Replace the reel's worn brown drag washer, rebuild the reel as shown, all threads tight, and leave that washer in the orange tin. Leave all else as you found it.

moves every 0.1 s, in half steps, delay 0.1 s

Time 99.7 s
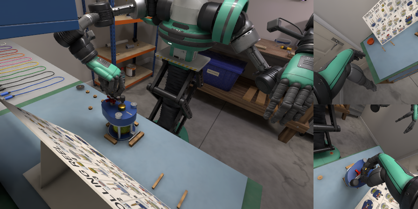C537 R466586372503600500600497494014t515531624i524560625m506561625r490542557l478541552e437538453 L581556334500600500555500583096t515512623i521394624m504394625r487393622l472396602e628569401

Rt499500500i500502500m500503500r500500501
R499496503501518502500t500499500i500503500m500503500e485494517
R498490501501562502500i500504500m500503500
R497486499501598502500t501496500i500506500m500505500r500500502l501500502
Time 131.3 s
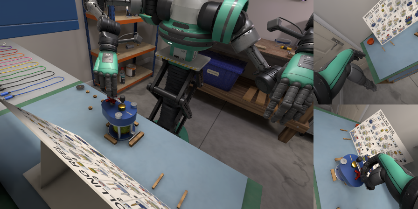C537 R466585373500600497522497402015t516532624i523562625m506563625r490540561l479540556e424527473 L581556334500600500555500583096t515512623i521394624m504394625r487393622l472396602e628569401

R500498500501422497500i500495499r500501497l500500498
R500496500501416497500e517550472
R499498503501404497500r500501498l500501498
R501498502501394497500
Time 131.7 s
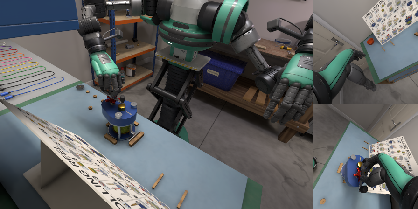C537 R466585373502600498574498432015t515532624i524562625m506563625r490541558l479540553e425533470 L581556334500600500555500583096t515512623i521394624m504394625r487393622l472396602e628569401

R501498502499388498500
R503496501499400498500m499493497r500501499l500501499
R503496503500442500500
R503494503501480502500
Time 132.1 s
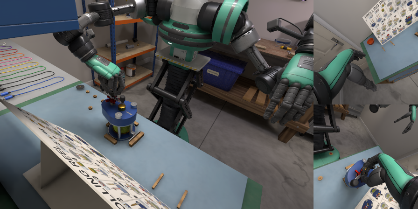C537 R466585373504600500600496499015t515531624i524561625m506562625r490542557l478541552e437537453 L581556334500600500555500583096t515512623i521394624m504394625r487393622l472396602e628569401

Rt501511497i499498499m500495498r499501499
R501494502
Rt501512497i499497499m500494498
hold
hold
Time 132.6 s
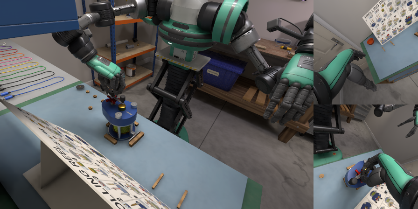C537 R466585373504600500600496502015t515532624i523561625m506562625r490543556l478542551e439537451 L581556334500600500555500583096t515512623i521394624m504394625r487393622l472396602e628569401

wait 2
R501498502
hold
R503500501t500509498i500497499m500495498
Rt500503499i500499499m500498499
Rt500499500i500501500m500501500
Rt500499500i500502500m500502500
R500498500500508500500t500499500i500503501m500503500
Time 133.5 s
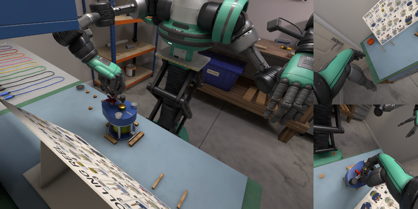C537 R466585373503600500600497502018t515529624i523561624m506563625r490543556l478542551e439537451 L581556334500600500555500583096t515512623i521394624m504394625r487393622l472396602e628569401

R500490500500548500500t500499499i500503500m500503500
R501484502499590503500t500496499i500505500m500505500r500499501l500499501e434496582
R500484504498606501500t500496500i500504500r500499504l500498504e433484591
R500488504497606499500l500499504
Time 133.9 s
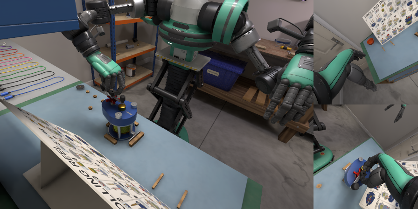C537 R466583373501600499592498460025t515526624i523566625m506567625r490542557l478541552e432537459 L581556334500600500555500583096t515512623i521394624m504394625r487393622l472396602e628569401

R500494500497598499500t500499501i500502501m501501500r500499507l501500502
R503498497498590501500l501498503
R504500499500586500500r500499505l501498503
R502498499498586501500r500500502l501499504
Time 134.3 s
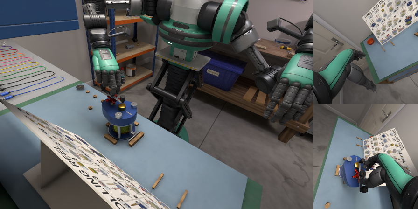C537 R466582373501600498544498410029t515524625i523569626m506569625r490540564l478539557e424532473 L581556334500600500555500583096t515512623i521394624m504394625r487393622l472396602e628569401

R502498499498588501500r500500501l501500502
R502500499498594501500l500501501
R501500497500604500500
R503502497500612500500
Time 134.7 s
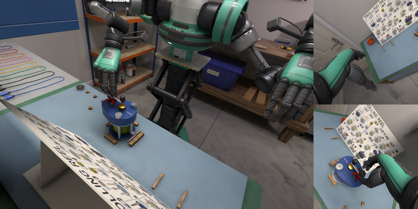C537 R467582373500600497479497402029t515525625i523569626m507569625r490540566l479539559e424529471 L581556334500600500555500583096t515512623i521394624m504394625r487393622l472396602e628569401

R501504497501616502500
R499510498501616504500e566512411
R499514498501614504500e577516412
R500510500501590502500e563516436
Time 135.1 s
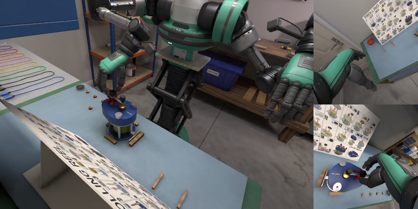C537 R466583372499600498418498442029t515525625i523569626m507569625r490540566l478539559e434532455 L581556334500600500555500583096t515512623i521394624m504394625r487393622l472396602e628569401

R501506502503546501500
hold
hold
hold
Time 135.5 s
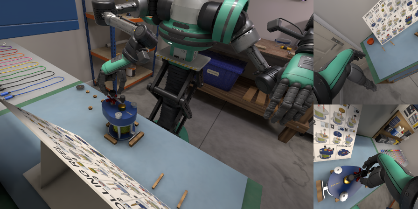C537 R466585372497600499402497479029t515525625i523569626m507569625r490540566l478539559e443534447 L581556334500600500555500583096t515512623i521394624m504394625r487393622l472396602e628569401

hold
R500502500t500505500i500496500m500497500
R500504500t500507500i500494500m500495500
Rt500507500i500494500m500495500
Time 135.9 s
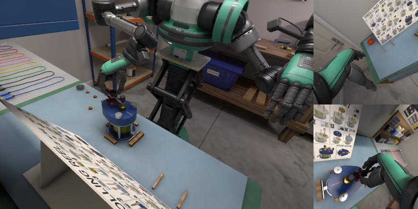C537 R466585372497600500402497479025t515527625i523567626m507567625r490540566l478539559e443534447 L581556334500600500555500583096t515512623i521394624m504394625r487393622l472396602e628569401

R501500502500492500500t500505500i500495500m500495500
R501498502500452500500t501504498i500498499m500499499
R501500502500410500500t501508497i500496498m500497498r500500498l501500498
R500498504500390500500t501511496i499496498m500496498r500500497e430482579
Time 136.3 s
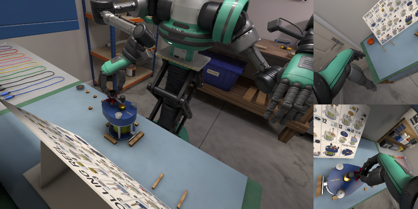C537 R466585372497600499410497457017t515531625i523562625m506564625r490540566l478539559e440534449 L581556334500600500555500583096t515512623i521394624m504394625r487393622l472396602e628569401

R499498503500386500500t500511497i499496499r500500497l501500497
R499498503499386498500t500511497i499495499m499495498r500500497e447488583
R499498503499388498500r500500497l501500498
R498498501499400498500r500500497l500500498e473484552
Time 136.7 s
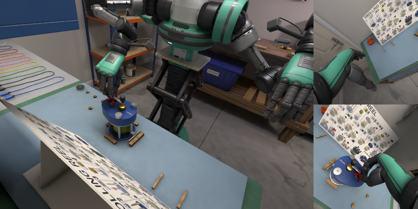C537 R467585373498600498462498408015t516533624i523562625m506564625r490540562l479539556e427531466 L581556334500600500555500583096t515512623i521394624m504394625r487393622l472396602e628569401

R498498501499412498500r500500497l500500498
R498496501499416496500
R497498499499418496500t499510497r500501497l500501498
R497500499501420497500
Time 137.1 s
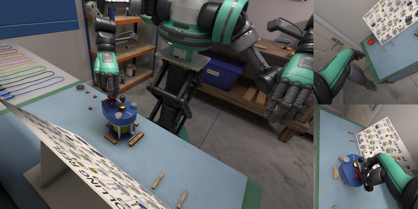C537 R466585373500600497536497407014t516533624i523562625m505563625r490540559l479539554e423529474 L581556334500600500555500583096t515512623i521394624m504394625r487393622l472396602e628569401

R500498500501414497500
R500498500501402497500r500501499l500501499
R500500500501394497500
R502498499501388497500
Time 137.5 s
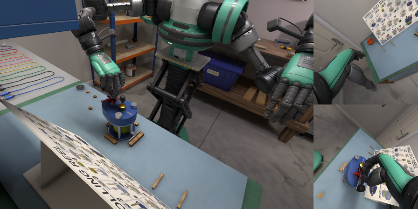C537 R466585373501600498586498450014t515533624i523562625m505564625r490541557l478541552e427535467 L581556334500600500555500583096t515512623i521394624m504394625r487393622l472396602e628569401

R504498500501402497500r500501499l500501499
R505496502501446497500
R503496503502482499500
R503496503
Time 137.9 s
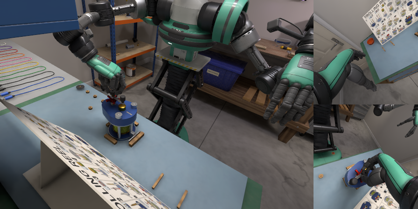C537 R466585373503600499600497502014t515532624i523561625m505563625r490542556l478542551e438537452 L581556334500600500555500583096t515512623i521394624m504394625r487393622l472396602e628569401

R503496501
hold
hold
Rt500509498i500497499m501496499r499501500
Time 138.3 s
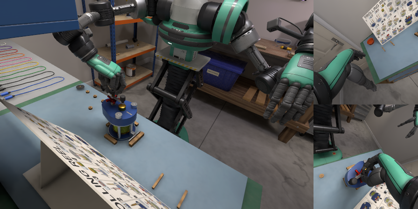C537 R466584373503600500600497503014t514532624i523561625m505563625r490542556l478542551e439537451 L581556334500600500555500583096t515512623i521394624m504394625r487393622l472396602e628569401

Rt500511497i499496498m501495498
R503496501500506500500
R503490501500516500500i499497499
R503486501500524500500m500496498e478492521
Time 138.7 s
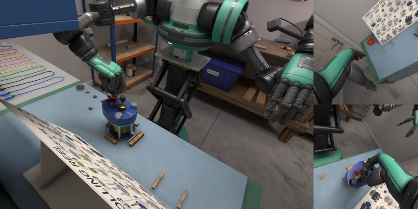C537 R466584373503600499600497499015t514532624i523560624m506563625r490543556l478542551e438537452 L581556334500600500555500583096t515512623i521394624m504394625r487393622l472396602e628569401

R501482502500526500500
R501482502500528500500t501509497i500497499m500496499
R498484501500528500500
R494482502500528500500
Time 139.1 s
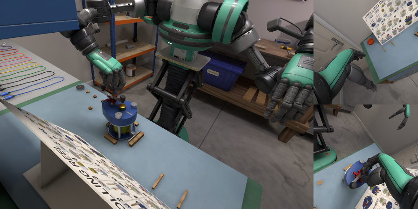C537 R466581373503600499598497480015t514533624i524561625m507564625r490543556l478542551e434535457 L581556334500600500555500583096t515512623i521394624m504394625r487393622l472396602e628569401

R487480511499528498500t501508498
R474476526499532498500
R457468543500542500500e456480578
R441466558500548500500e453474598
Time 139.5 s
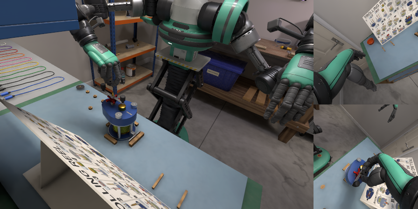C537 R462576377503600499590497457015t514533624i524561625m507564625r490543556l478542551e428534465 L581556334500600500555500583096t515512623i521394624m504394625r487393622l472396602e628569401

R432474568500554500500t501510497i499495498m500494497
R427486572500556500500
R426498574500558500500i499496499
R431514570502562499500
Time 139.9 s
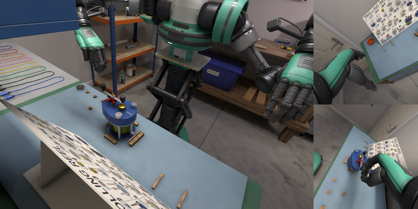C537 R448571391502600497566496425014t515532624i524561624m507563624r490543556l478542551e419530488 L581556334500600500555500583096t515512623i521394624m504394625r487393622l472396602e628569401

R438542561502566499500
R450568548501568502500
R468586532501564502500
R481598518500560500500
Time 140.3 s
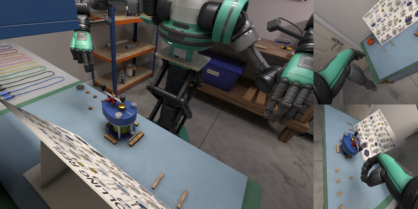C537 R436580403501600497529497404015t515533624i524561625m507563624r490543556l478542551e418530510 L581556334500600500555500583096t515512623i521394624m504394625r487393622l472396602e628569401

R489604511500558500500e502518506
R491604510501556502500
R491602510501556502500
R491600510498554501500
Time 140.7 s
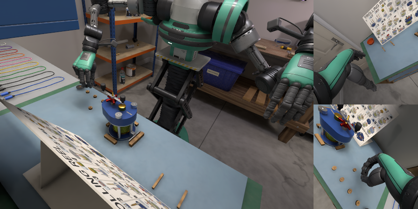C537 R433601406500600497486497401015t515533624i524561625m507563624r490543556l478542551e419534512 L581556334500600500555500583096t515512623i521394624m504394625r487393622l472396602e628569401

R492586507499546503500
R493570505501534502500
R496552501501520502500
R498536501
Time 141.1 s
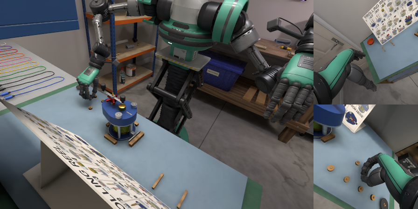C537 R431619408499600497455497411014t515533624i524561625m507563624r490543556l478542551e420543508 L581556334500600500555500583096t515512623i521394624m504394625r487393622l472396602e628569401

R500518500
R500504500
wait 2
R500500500
R500502500
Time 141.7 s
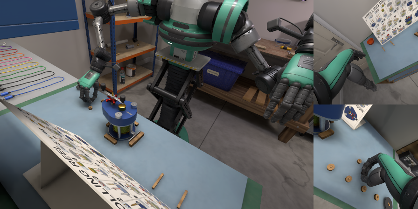C537 R431624408498600497452497412014t515533624i524561625m507563624r490543556l478542551e421545507 L581556334500600500555500583096t515512623i521394624m504394625r487393622l472396602e628569401

R500504500
R500506500
R500506500
R500504500
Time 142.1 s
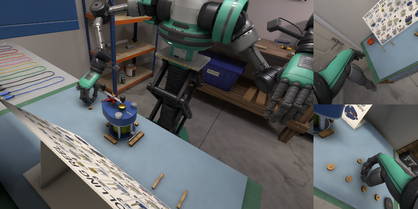C537 R431625408498600498452497412014t515533624i524561625m507563624r490543556l478542551e421545507 L581556334500600500555500583096t515512623i521394624m504394625r487393622l472396602e628569401

R501504502
R501504502
R500506500500502500500
R500508500t502510497i499494498
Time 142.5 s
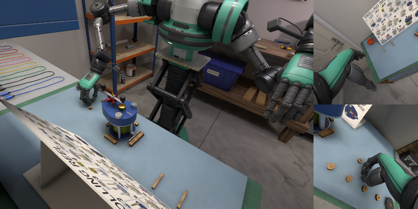C537 R431626408498600497452497412014t515533624i524561625m507563624r490543556l478542551e421546507 L581556334500600500555500583096t515512623i521394624m504394625r487393622l472396602e628569401

R500500500500500500500
hold
hold
hold
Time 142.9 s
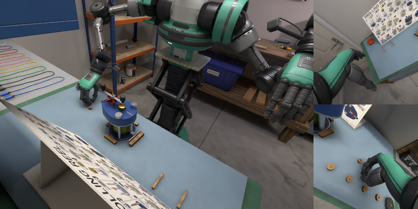C537 R431626408498600497451497413014t515533624i524561625m507563624r490543556l478542551e421546506 L581556334500600500555500583096t515512623i521394624m504394625r487393622l472396602e628569401

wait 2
R501500502t501505498i499497499m500498499
Rt500501500i500499500m500499500
Rt500499500i500501500m500501500
R500496500t500499500i500502500m500502500
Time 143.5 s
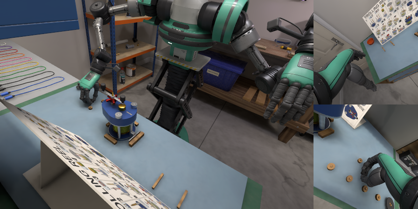C537 R431626408498600497451497413015t515532624i524561625m507563624r490543556l478542551e421546507 L581556334500600500555500583096t515512623i521394624m504394625r487393622l472396602e628569401

R500482500t500498500i500502500m500502500
R500470500t500497500i500503500m500503500
R500476500t500493500i500507500m500506500r500499502l500499501
Rr500500504l501497503
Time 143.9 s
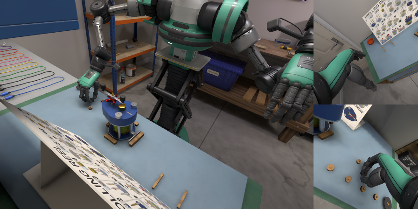C537 R431622408498600497451497413020t515530624i524564625m507566624r490543556l478542551e421545507 L581556334500600500555500583096t515512623i521394624m504394625r487393622l472396602e628569401

Rt500495500r500499504l501497504
Rm500501501r500498506l501499506
Ri500501501
Ri500501500r500499504l500500503 Lr500502500
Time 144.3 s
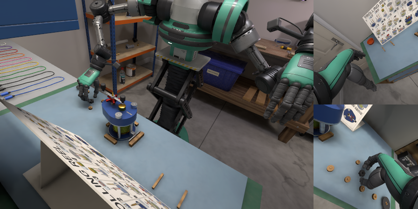C537 R431621408498600497451497413033t515523624i524570625m507571625r490541561l478539555e421544508 L581556334500600500555500583096t515512623i521394624m504394625r487393622l472396602e628569401

Rl500500502 Li501500500m501500500r500520501l501508504
Rr500500502 Li502500500r501551487l503537506
Li502500500m502500500r502561457l507561486
Lr502540448l506552460
